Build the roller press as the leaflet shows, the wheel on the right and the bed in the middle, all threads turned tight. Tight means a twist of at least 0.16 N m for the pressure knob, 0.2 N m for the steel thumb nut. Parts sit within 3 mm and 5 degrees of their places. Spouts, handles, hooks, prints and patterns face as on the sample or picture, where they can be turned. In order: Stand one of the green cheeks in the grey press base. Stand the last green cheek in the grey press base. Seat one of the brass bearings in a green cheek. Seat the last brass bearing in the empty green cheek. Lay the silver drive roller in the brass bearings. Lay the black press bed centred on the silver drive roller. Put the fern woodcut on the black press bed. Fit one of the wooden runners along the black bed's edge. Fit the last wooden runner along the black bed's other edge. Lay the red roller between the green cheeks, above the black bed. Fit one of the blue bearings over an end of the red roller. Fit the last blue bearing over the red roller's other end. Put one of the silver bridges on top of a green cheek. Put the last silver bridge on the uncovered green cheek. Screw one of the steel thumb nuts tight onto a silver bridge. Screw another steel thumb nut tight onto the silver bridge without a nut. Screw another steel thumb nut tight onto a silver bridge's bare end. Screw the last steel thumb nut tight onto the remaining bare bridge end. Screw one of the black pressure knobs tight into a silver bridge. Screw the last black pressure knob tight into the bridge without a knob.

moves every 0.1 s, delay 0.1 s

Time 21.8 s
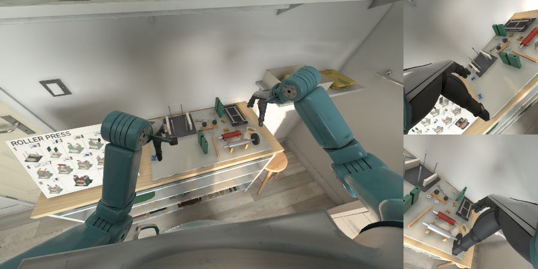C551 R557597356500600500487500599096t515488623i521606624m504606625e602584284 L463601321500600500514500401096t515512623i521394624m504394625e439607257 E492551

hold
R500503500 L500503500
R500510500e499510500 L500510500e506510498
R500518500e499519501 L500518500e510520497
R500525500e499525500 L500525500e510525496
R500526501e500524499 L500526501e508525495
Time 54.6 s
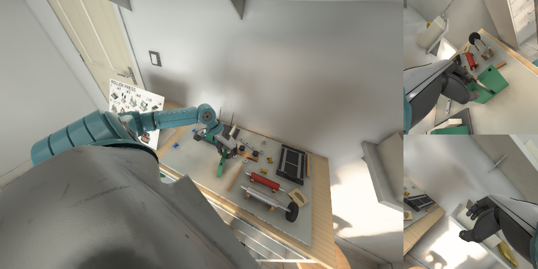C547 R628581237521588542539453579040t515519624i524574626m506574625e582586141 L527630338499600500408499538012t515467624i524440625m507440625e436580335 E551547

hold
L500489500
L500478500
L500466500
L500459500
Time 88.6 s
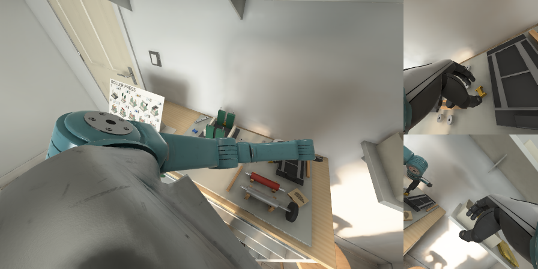C547 R627581238521588542539453579040t515519624i524574626m506574625e582586142 L589641343500600500496500400040t515481624i524426625m507425625e516586308 E551547

L500519502e503495500
L500516500e503496500
L500509500e502498500
L500503501e500499500
Le499500500
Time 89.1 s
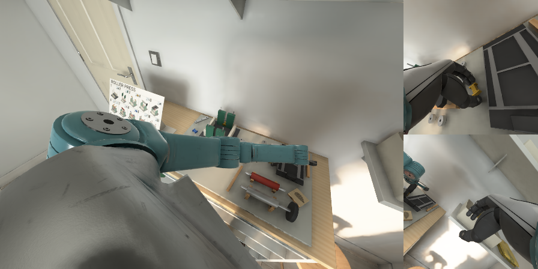C547 R627581237521588542539453579040t515519624i524574626m506574625e582586142 L589649344500600500496500400040t515481624i524426625m507425625e517583309 E551547

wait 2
Lt500495500i500505500m500505500
hold
Lt500495500i500505500
Lt500496500i500505500m500505500
Lt500497500i500505500
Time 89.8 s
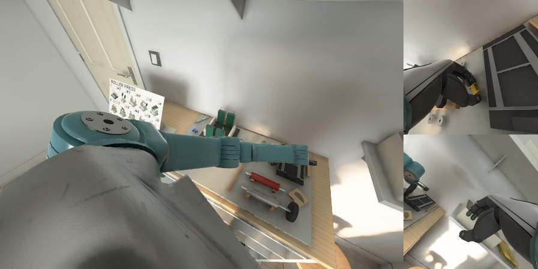C547 R627580237521588542539453579040t515519624i524574626m506574625e582586141 L589649344500600500496500400031t515476624i524430625m507430625e517583309 E551547

Lt500497500i500505500m500505500
Lt500501500i500503500m500505500
Lt500498500m500501500
Lt501490498i499504499m499503499
Lt501482495i499506498m499505497
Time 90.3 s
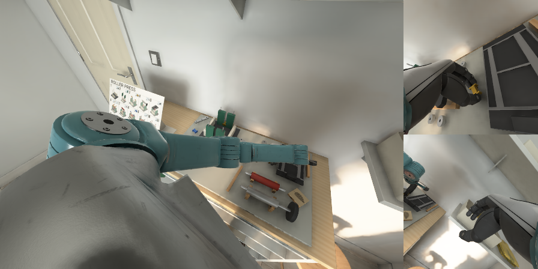C547 R627580237521588542539453579040t515519624i524574626m506574625e582586141 L589649344500600500496500400025t515475625i524435626m507435625e517583309 E551547

Lt502481495i498508498m499507497
Lt501481495i498510497m500509497
hold
hold
Li499510497
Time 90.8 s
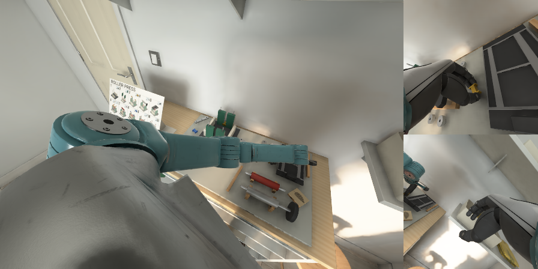C547 R627580237521588542539453579040t515519624i524574626m506574625e582586141 L589649344500600500496500400022t515472624i523435626m506435625e517584309 E551547

L500498500
L499489500
L498476501499501500500
L494463503
L490453505500502500500
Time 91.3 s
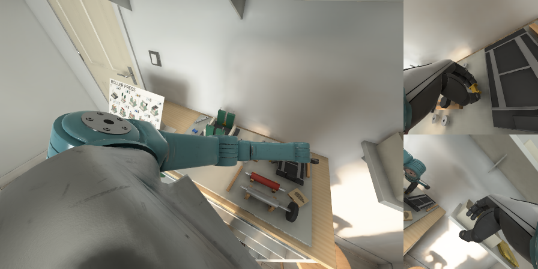C547 R627581237521588542539453579040t515519624i524574626m506574625e582586141 L589644344500600500496500400022t515472624i524435625m507435625e515584311 E551547

L487444506500503500500
L485439507500503500500e486489526
L479438509500504500500e484486528
L471444512500505501500
L457463519500508501500
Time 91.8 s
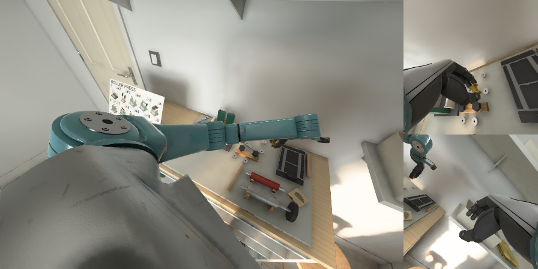C547 R627581238521588542539453579040t515519624i524574626m506574625e582586142 L580612348501600500489500401022t515472624i524435625m507435625e504580328 E551547

L445483525500511501500
L438496527500512500500
L437499528500512500500e428500524
L437500527500512501500e425492519
L438501527499511501500e424486513
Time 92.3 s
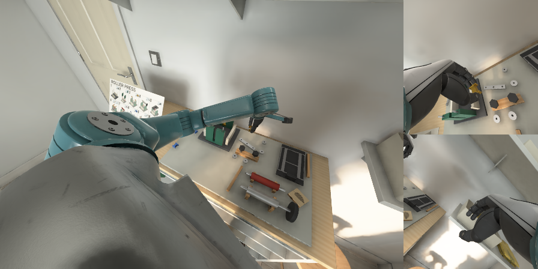C547 R628581237521588542539453579040t515519624i524574626m506574625e582586141 L554605359501600500472501404022t515472624i524435625m507435625e477582339 E551547

L441507525499511500500e426482506
L447514523500510500500e431478501
L459520518500508501500
L470524513500506501500
L481521509500503500500
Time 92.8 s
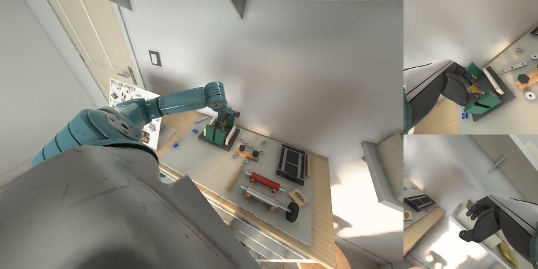C547 R628580237521588542539453579040t515519624i524574626m506574625e582586141 L525610371500600500454500411022t515472624i524435625m507435625e441572342 E551547

L488515506500502500500
L494508503
hold
hold
hold
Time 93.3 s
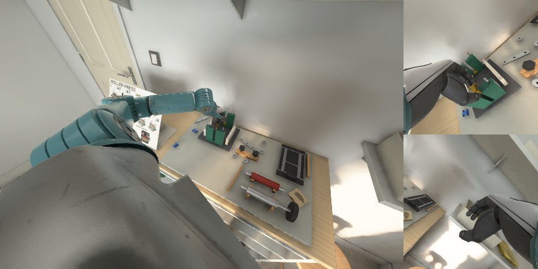C547 R627581237521588542539453579040t515519624i524574626m506574625e582586141 L519617374500600500451500413022t515472624i524435625m507435625e434569341 E551547

hold
L500501500
L499503500500499500500
L499504500
L500504500500499499500
L500504500
L500504500
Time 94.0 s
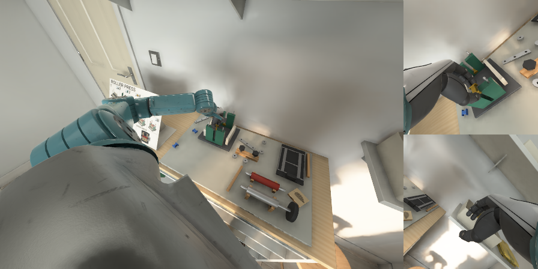C547 R627580237521588542539453579040t515519624i524574626m506574625e582586141 L519619374500600500452500412022t515472624i524435625m507435625e434569340 E551547

L500505500
L500505500
L500504500
hold
hold
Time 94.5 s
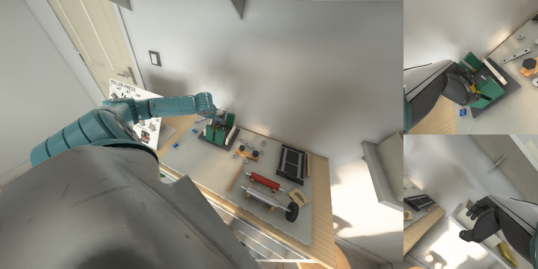C547 R627581237521588542539453579040t515519624i524574626m506574625e582586141 L519621374501600500452500412022t515472624i524435625m507435625e434570340 E551547

hold
L500508500
L500517500
L500524499
L500528500
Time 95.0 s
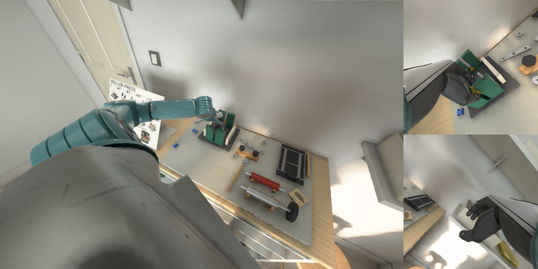C547 R627581237521588542539453579040t515519624i524574626m506574625e582586141 L519626374501600500452500412022t515472624i524435625m507435625e434572339 E551547

L500528500
L500526500
L500520500
L500515499
L500507500
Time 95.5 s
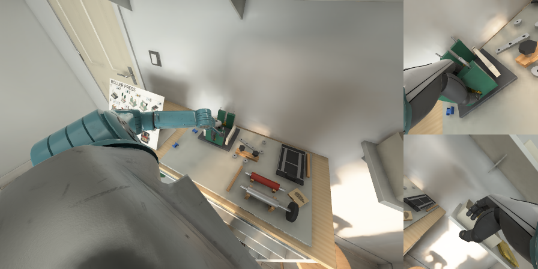C547 R627580237521588542539453579040t515519624i524574626m506574625e582586141 L519639374501600500452500412022t515472624i524435625m507435625e436578336 E551547

hold
L500500500
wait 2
Lt501491498i499505499m500505498
L500500500500499500500t500499500i500501500m500501500
Lt500501500i500499500m500499500
L500499500500500500500t500501500i500498500m500498500
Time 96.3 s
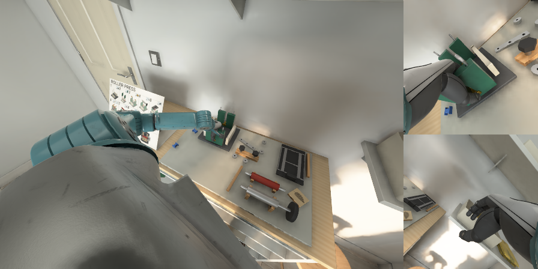C547 R627581237521588542539453579040t515519624i524574626m506574625e582586141 L519640374501600500452500412023t515473624i524435626m507435625e436579336 E551547

L500497500t500501500i500498500m500498500
L500496500t500502500i500497500m500497500
L500494500t500504500i500495500m500495500
L500492500
L500489500
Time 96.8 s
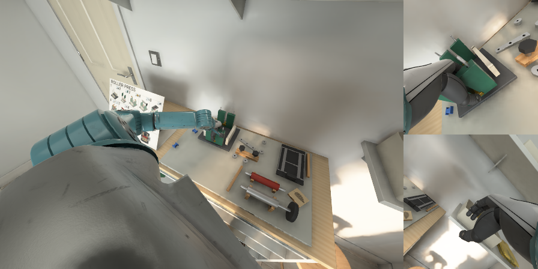C547 R627581237521588542539453579040t515519624i524574626m506574625e582586141 L519638374501600500452500412031t515476625i524431626m507430626e436579336 E551547

L500487500
L500488500
L500491500
hold
hold
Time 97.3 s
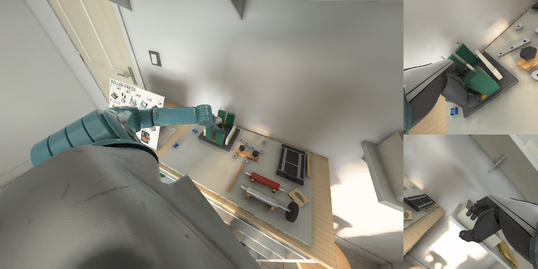C547 R627581237521588542539453579040t515519624i524574626m506574625e582586141 L519633374501600500452500412035t515478625i524428626m507428626e435576337 E551547

hold
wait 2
L500489500t500504500i500496500m500496500
L500476500t500505500i500495500m500495500
L501463500
L504458497501500500500e501483509
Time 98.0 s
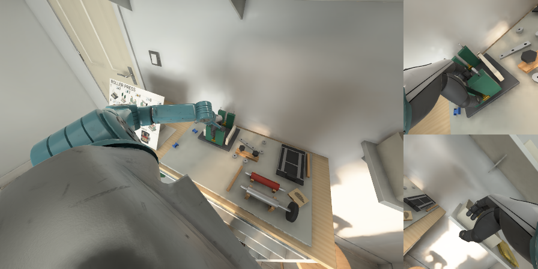C547 R627580237521588542539453579040t515519624i524574626m506574625e582586141 L519628374501600500452500412041t515481625i524425626m507425626e434574338 E551547

L518464486503501499500
L534476474505501498500t501500500
L544493463507500496500
L547506458508500495500
L546513453508500495500
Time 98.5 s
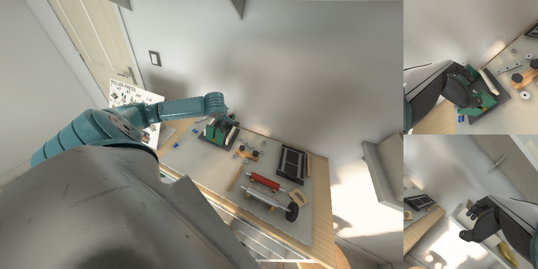C547 R627581237521588542539453579040t515519624i524574626m506574625e582586141 L531613365504600507452508413045t515483624i524423626m507423626e444578340 E551547

L543513451509500496500
L539513448509501496500e542529477
L536513446509501495500e539525474
L531514443509500495500e536525470
L526514441509500495500e534524466
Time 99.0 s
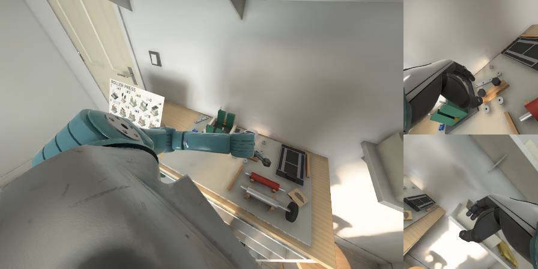C547 R628581238521588542539453579040t515519624i524574626m506574625e582586142 L553620339512597522453526416045t515483625i524423626m507423626e467596329 E551547

L522514439509500495500e530521464
L519513438508501495500e528518462
L515513440508501495500e521518456
L511513444507500496500e514517452
L507513452506500497500
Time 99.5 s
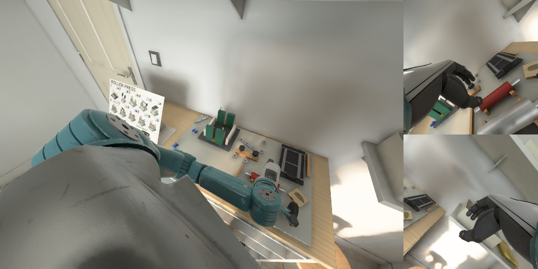C547 R627581237521588542539453579040t515519624i524574626m506574625e582586141 L565627307521590537456543421045t515483625i524423626m507423626e482606308 E551547

L504514463504501498500
L502515480502501498500
L501514493501500499500
L500509499
hold
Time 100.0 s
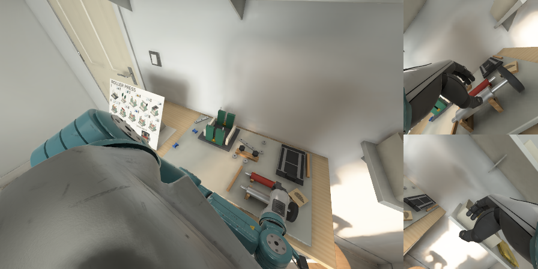C547 R628581238521588542539453579040t515519624i524574626m506574625e582586141 L567634291525587544457550425045t515483625i524423626m507423626e485610295 E551547

L500501500
hold
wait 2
L500509501
L500518502
L500521502
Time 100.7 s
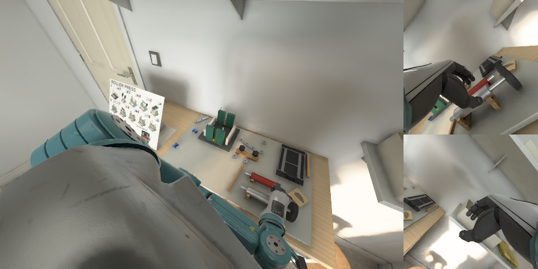C547 R628581238521588542539453579040t515519624i524574626m506574625e582586142 L567636291525587543457550425045t515483625i524423626m507423626e485611294 E551547

L500517500
L500510499
hold
hold
hold
